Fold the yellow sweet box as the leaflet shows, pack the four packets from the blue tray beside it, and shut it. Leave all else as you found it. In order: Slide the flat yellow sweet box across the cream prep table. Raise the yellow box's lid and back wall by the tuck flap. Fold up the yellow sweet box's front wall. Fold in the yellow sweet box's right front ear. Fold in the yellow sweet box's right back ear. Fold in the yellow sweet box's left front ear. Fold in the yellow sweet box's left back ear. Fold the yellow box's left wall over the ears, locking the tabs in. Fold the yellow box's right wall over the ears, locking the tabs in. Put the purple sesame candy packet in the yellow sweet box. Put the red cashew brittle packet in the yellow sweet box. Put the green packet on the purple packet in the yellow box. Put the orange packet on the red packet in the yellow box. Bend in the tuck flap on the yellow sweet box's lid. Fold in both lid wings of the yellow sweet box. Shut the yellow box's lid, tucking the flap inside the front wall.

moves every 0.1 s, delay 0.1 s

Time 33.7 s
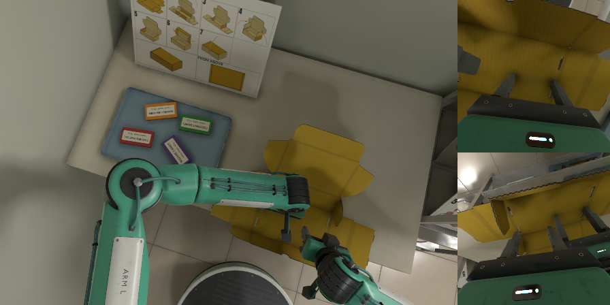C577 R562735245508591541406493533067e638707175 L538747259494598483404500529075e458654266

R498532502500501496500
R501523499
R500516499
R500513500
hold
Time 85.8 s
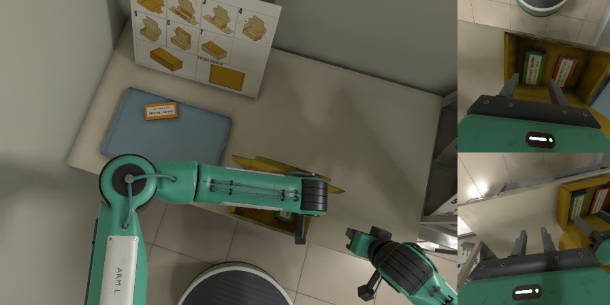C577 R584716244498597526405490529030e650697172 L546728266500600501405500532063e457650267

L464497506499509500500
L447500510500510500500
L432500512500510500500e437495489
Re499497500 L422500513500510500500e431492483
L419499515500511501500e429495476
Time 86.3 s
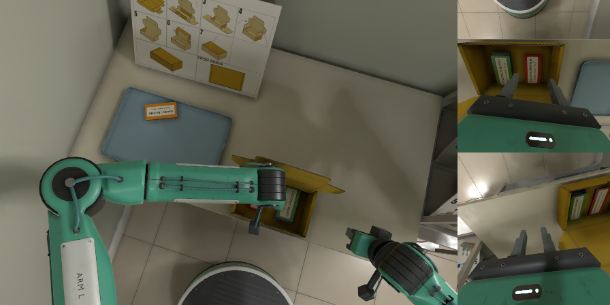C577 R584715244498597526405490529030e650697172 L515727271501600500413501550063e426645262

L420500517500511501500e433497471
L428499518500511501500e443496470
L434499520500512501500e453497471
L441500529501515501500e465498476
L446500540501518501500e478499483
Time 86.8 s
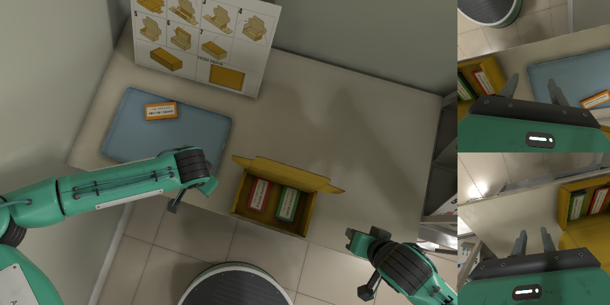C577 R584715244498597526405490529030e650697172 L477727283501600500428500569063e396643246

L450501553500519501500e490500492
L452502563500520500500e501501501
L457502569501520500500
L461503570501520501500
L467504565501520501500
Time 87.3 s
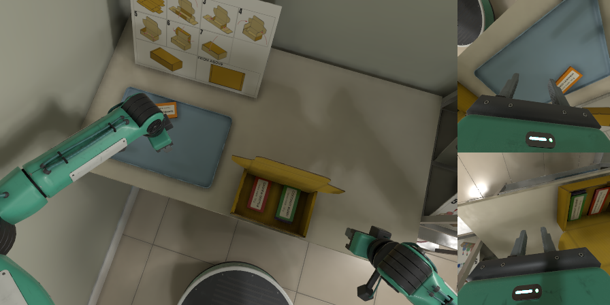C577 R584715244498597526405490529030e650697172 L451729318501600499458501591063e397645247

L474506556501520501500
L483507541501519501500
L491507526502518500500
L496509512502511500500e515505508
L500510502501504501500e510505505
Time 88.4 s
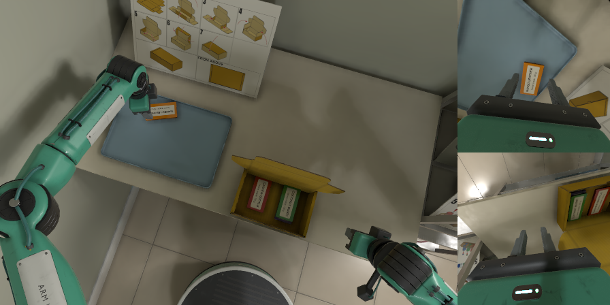C577 R584716244498597526405490529030e650697172 L442735338500600500490500599063e410651255

L501498498
L502497498
hold
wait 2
L502502498
L504507497
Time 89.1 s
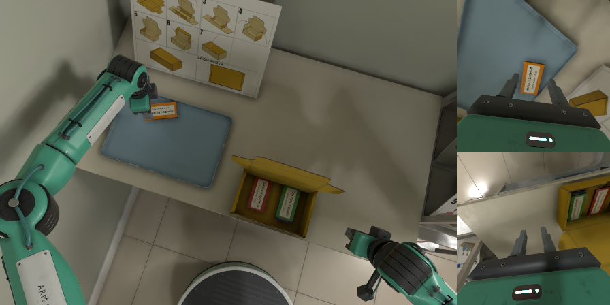C577 R584715244498597526405490529030e650697172 L442735338500600500489500599063e410651255

L505512496
L505516497
L504518497
L502518498
L501513499
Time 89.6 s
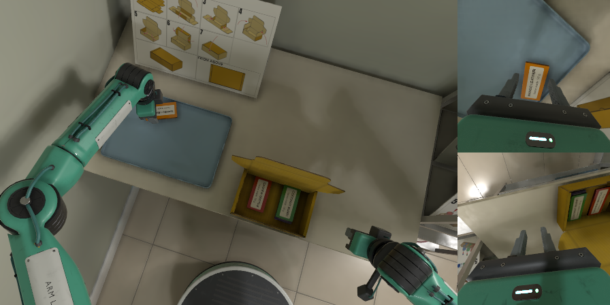C577 R584716244498597526405490529030e650697172 L444745337500600500489500599063e413656256

L501508499500500500485
L500503498
L500500498
hold
L500499499500500500490
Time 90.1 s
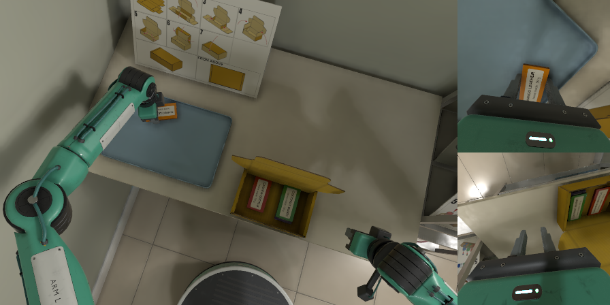C577 R584715244498597526405490529030e650697172 L444747337500600500490500599052e413657256

hold
L500497499
L500489499
L501479498e497487499
L502472494501495500500
L505471488500489500500
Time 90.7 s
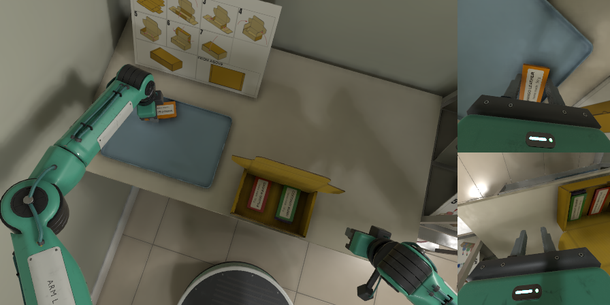C577 R584716245498597526405490529030e650697172 L444742337500600500488500599051e410652255

L512475472499484500500
L522479455500480500500
L530483439500479500500
L538485429499479499500e478488485
L546488426499478499500e487489491
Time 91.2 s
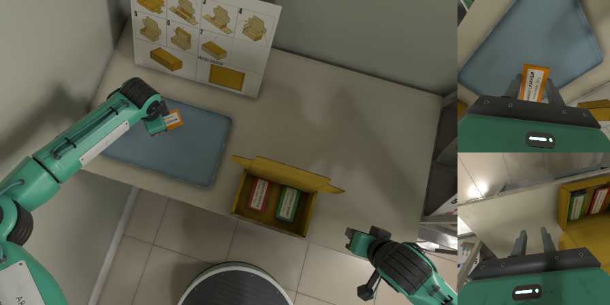C577 R584715244498597526405490529030e650697172 L453731318500600501459499591051e399646248

L551490428499478499500e498494498
L554493438499479500500e510498508
L557495450498479500500e524500518
L565497462498480499500e539502527
L573498471499482499500e552503532
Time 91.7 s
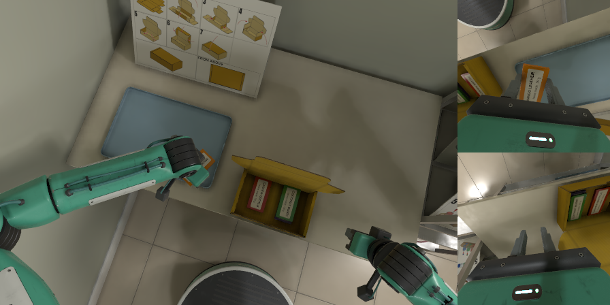C577 R584715244498597526405490529030e650697172 L481726284500600501426499567051e399643249

L578498474500483499500e563503533
L577498475500483499500
L562498480500483499500
L543499486500484499500
L521503493500490499500
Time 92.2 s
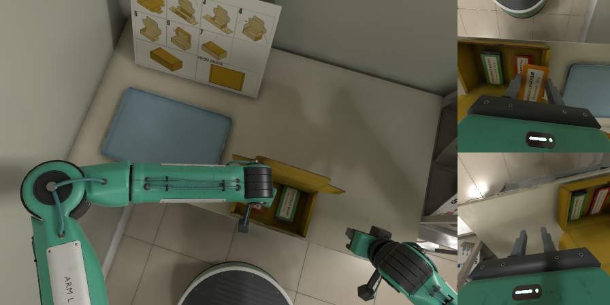C577 R584716244498597526405490529030e650697172 L522726270500600500407500536051e434645264

L505507497
hold
L499501500
hold
hold
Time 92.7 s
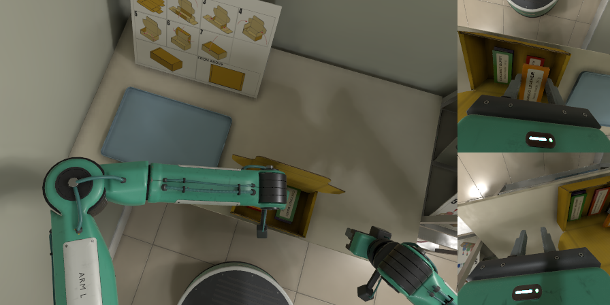C577 R584715244498597526405490529030e650697172 L525728269501600500405501531051e436647265

hold
hold
L498500499
hold
hold
hold
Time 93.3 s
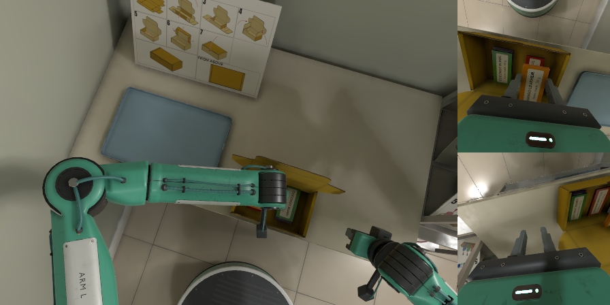C577 R584716244498597526405490529030e650697172 L525728269501600500405500531051e435647265

L499513499
L498527498500500501500e507511501
L498534497
L499534498
L498524498
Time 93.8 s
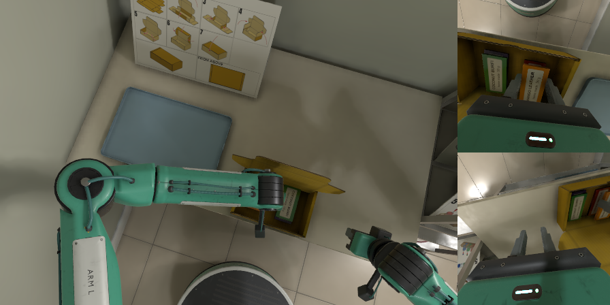C577 R584716244498597526405490529030e650697172 L524742268499600500405499531051e438654265

L499510499500501500510
L500502499500501500503
L500500499500500500506
hold
hold
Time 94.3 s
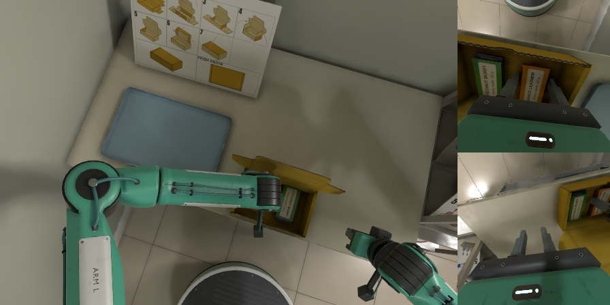C577 R584716244498597526405490529030e650697172 L524745268499600500405500532063e438655265

hold
R499497499500498499500 L499498499
R499485500499492498500e508480510 L499492499
R498469503498483497505e513461520 L500484499
R493451509496471494500e505454534 L500465499
R487440515494460492505 L499451499501503499496
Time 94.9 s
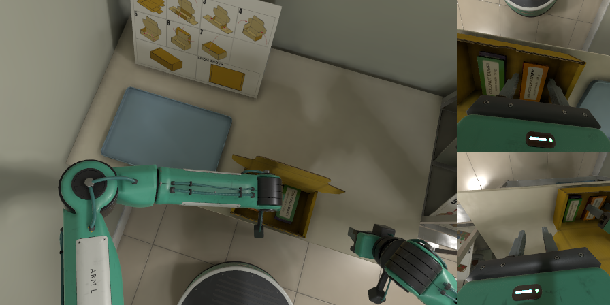C577 R583703247497597522400496503035e653684181 L524737268499600500405500532063e437651265

R482444520493456491500e486451548 L495461500501515495500
R477455524493456492504e487436544 L492480501501529491494
R469466534494457494500e481428542 L488490503501537489500
R462474544494457496500e466432544 L485492505501539488494
R455482548493456497500e451452545 L483496505502540488500
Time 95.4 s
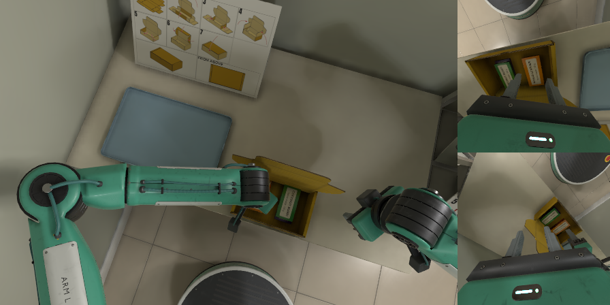C577 R571682261498600508425504434044e646657201 L520725269513599498430511570047e426646262

R450488546494458497500 L484498504503540487496
R453498533497472498500e447478532 L486500503506539485500e470508485
R461506518499488500500e463486519 L488502501509537483500
R474509507501496500500 L491505498510537483500
R485510503 L493506499510536483497
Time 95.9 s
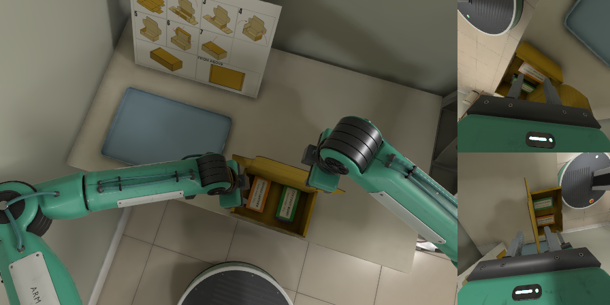C577 R547680280501600499469499405044e618639221 L512726271539591489506510599043e405652252

R495507502 L496509500507525487500
R499503500 L499512500504513493500
L501510499502505498500
L501506498
L500503498
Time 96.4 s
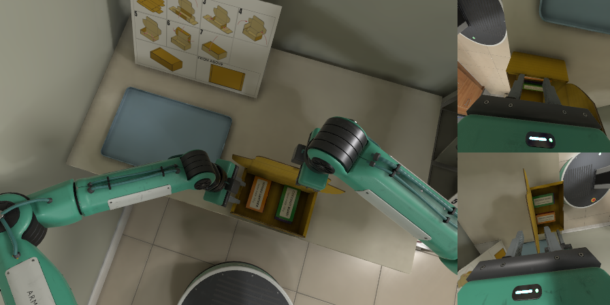C577 R545682281500600499468499405044e616640222 L511731272547587484532500595040e401657249

hold
hold
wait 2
R501499498
R502499498
hold
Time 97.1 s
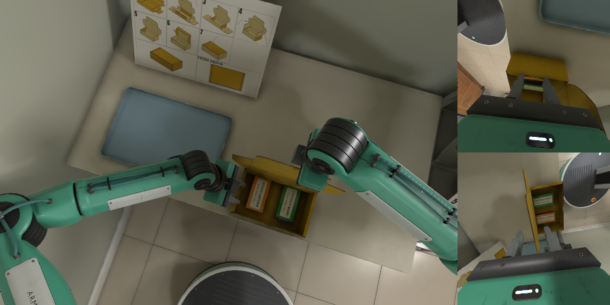C577 R545682280500600499468500405044e616640222 L511731272547587484532500595040e401657249

hold
hold
R501504499
R501510499500500501494
R501518499
R502522499499499500492
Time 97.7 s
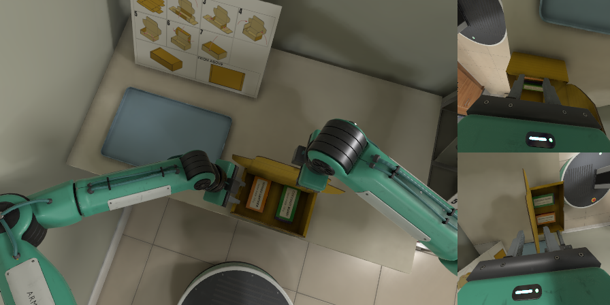C577 R545685280499600499468499405038e617643221 L511731272547587484532500595040e401657249

R501519499
R500512499500500501470
hold
hold
R501499499
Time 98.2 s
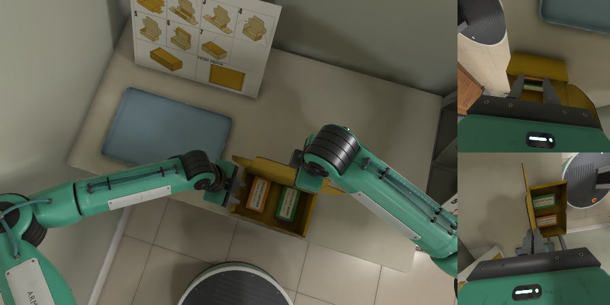C577 R545693280499600498469498405003e617647221 L511731272547587484532500595040e401657249

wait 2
R501499498502500499500
R501500497508500497500
R500500496515500495500
R500501495526500491500
R500503495536500487500e514489494
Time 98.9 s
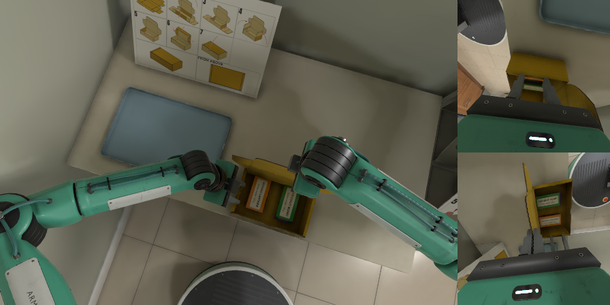C577 R545693280503599510469511406002e620646220 L511731272547587484532500595040e401657249

R501505496541500485500e507491497
R501507497541500485500e497498502
R501508499541501486500e488504506 L501501499e501501501
R501509500541501486500 Le502498502
R501510501540501486500
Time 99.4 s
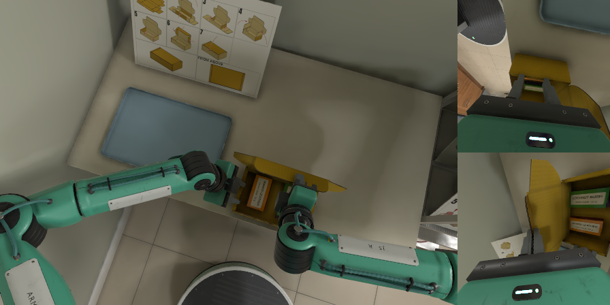C577 R545696278525556579482583447002e620645220 L511732271547587484531500595040e402656249

R501511502540501486500
R502511503541501486500
R501510502536501488500
R500503498513501495500
R499495494486502504500
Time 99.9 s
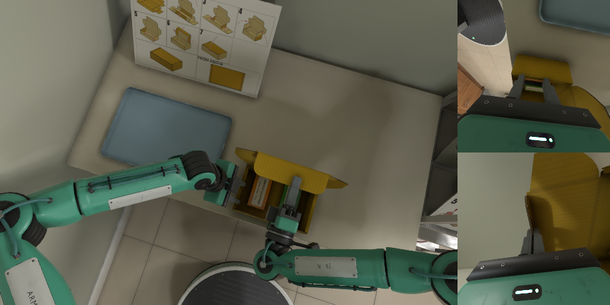C577 R545701279529487595503599513002e606655225 L511732272547587484532500595040e402656249

R499491493469501510500
R499490493465501512500
R499491495472500510500e522488492
R499494497481500507500e514491495
R500496498489500504500e508495497
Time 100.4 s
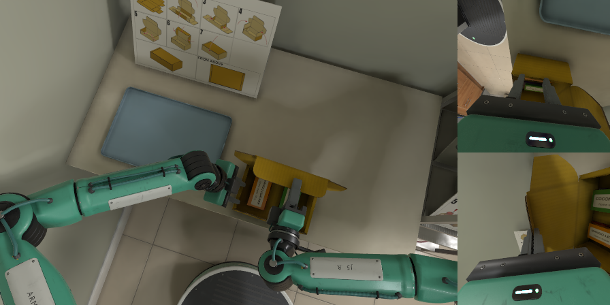C577 R544697276529539588488592463002e618649221 L511732271547587484532500595040e402656249

R500497498492499503516e504495498
R498492494491499503500
R498486488490500504521
R500482477489499506500 L500496497
R506484468488497508504e522491489 L499490497
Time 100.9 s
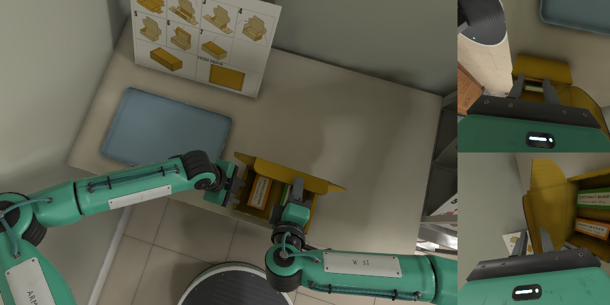C577 R543693272525557578482582446029e622646219 L511732271547587484532501595040e401656249

R529490465485496512500e549491471 L495477499501499501500
R553497464482495516505e575497447 L490465502501499502500
R555502471479494520500e575503436 L485454507501500503500
R542505483475493522500e558509441 L479446512501500504500
R528513508472493524500 L488449526501500503500
